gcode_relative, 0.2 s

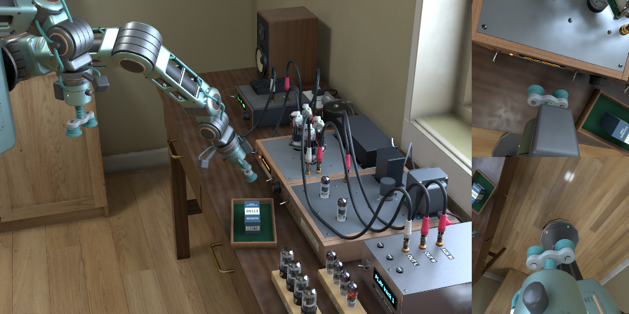R 459 17 373, 0 0 -100, 0 -100 0, 40. L 559 531 35, 36 36 -86, 71 -71 0, 40. Camera 1381 -949 1010, -44 76 -48, 87 50 -2

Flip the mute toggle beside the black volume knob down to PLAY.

T2 G91 G1 X-13.6 Y-5.7 Z36.2 A-1.7 B1.6 C0.0 S40.0
